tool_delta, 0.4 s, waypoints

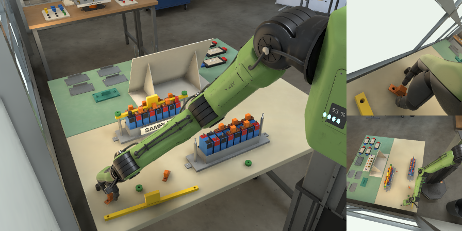R -253 852 692, 0 100 0, -78 0 62, 17, tips 15 24 124, 15 69 126, 6 44 74, -10 41 66. Base. Camera 879, -3 60 80, 100 4 0

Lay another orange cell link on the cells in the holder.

R500501504500500500501t500500500i500500500m500500500r500500500 B500500500
